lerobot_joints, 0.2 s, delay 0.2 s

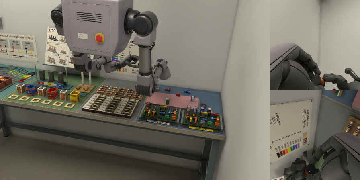R joints 3 1 98 71 -64 80, 514 -54 227, 19 92 34, 55 19 -82, 7, tips 14 30 124, 22 61 125, 5 44 63, -12 43 56, -28 40 51. L joints 20 -2 66 109 -74 -67, 519 -33 238, -4 -97 -22, -53 21 -82, 19, tips 15 -27 125, 22 -62 125, 5 -60 126, -11 -40 66, -27 -37 59. Torso joints 608. Base. Camera -1128 -604 844, 85 31 -42, 35 -94 3
{"right_j1.pos": 2.8, "right_j2.pos": 0.6, "right_j3.pos": 97.6, "right_j4.pos": 70.8, "right_j5.pos": -64.3, "right_j6.pos": 79.7, "right_grip.pos": 8, "right_thumb_x.pos": 13.9, "right_thumb_y.pos": 30.3, "right_thumb_z.pos": 123.9, "right_index_x.pos": 21.7, "right_index_y.pos": 60.8, "right_index_z.pos": 125.4, "right_middle_x.pos": 5.0, "right_middle_y.pos": 44.5, "right_middle_z.pos": 62.8, "right_ring_x.pos": -11.8, "right_ring_y.pos": 43.2, "right_ring_z.pos": 55.6, "right_little_x.pos": -27.7, "right_little_y.pos": 40.0, "right_little_z.pos": 50.9, "left_j1.pos": 19.8, "left_j2.pos": -2.4, "left_j3.pos": 65.5, "left_j4.pos": 108.7, "left_j5.pos": -74.3, "left_j6.pos": -67.0, "left_grip.pos": 19, "left_thumb_x.pos": 14.9, "left_thumb_y.pos": -27.4, "left_thumb_z.pos": 124.6, "left_index_x.pos": 21.8, "left_index_y.pos": -62.2, "left_index_z.pos": 125.0, "left_middle_x.pos": 5.0, "left_middle_y.pos": -59.5, "left_middle_z.pos": 125.8, "left_ring_x.pos": -11.3, "left_ring_y.pos": -40.2, "left_ring_z.pos": 66.1, "left_little_x.pos": -27.0, "left_little_y.pos": -37.4, "left_little_z.pos": 59.2, "t1.pos": 607.5, "forward.pos": 0.0, "left.pos": 0.0, "turn_left.pos": 0.0}

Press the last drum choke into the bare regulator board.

{"right_j1.pos": 2.9, "right_j2.pos": 0.5, "right_j3.pos": 97.6, "right_j4.pos": 70.8, "right_j5.pos": -64.3, "right_j6.pos": 79.7, "right_grip.pos": 0, "right_thumb_x.pos": 17.8, "right_thumb_y.pos": 42.3, "right_thumb_z.pos": 120.9, "right_index_x.pos": 20.7, "right_index_y.pos": 49.4, "right_index_z.pos": 121.1, "right_middle_x.pos": 5.0, "right_middle_y.pos": 44.5, "right_middle_z.pos": 62.8, "right_ring_x.pos": -11.6, "right_ring_y.pos": 43.3, "right_ring_z.pos": 55.6, "right_little_x.pos": -27.5, "right_little_y.pos": 40.1, "right_little_z.pos": 50.9, "left_j1.pos": 19.8, "left_j2.pos": -2.5, "left_j3.pos": 65.5, "left_j4.pos": 108.6, "left_j5.pos": -74.3, "left_j6.pos": -67.0, "left_grip.pos": 12, "left_thumb_x.pos": 15.4, "left_thumb_y.pos": -35.8, "left_thumb_z.pos": 122.6, "left_index_x.pos": 21.2, "left_index_y.pos": -56.0, "left_index_z.pos": 124.3, "left_middle_x.pos": 5.0, "left_middle_y.pos": -56.2, "left_middle_z.pos": 124.1, "left_ring_x.pos": -11.4, "left_ring_y.pos": -40.3, "left_ring_z.pos": 65.9, "left_little_x.pos": -27.4, "left_little_y.pos": -37.2, "left_little_z.pos": 58.4, "t1.pos": 607.5, "forward.pos": -0.1, "left.pos": -0.2, "turn_left.pos": 0.0}
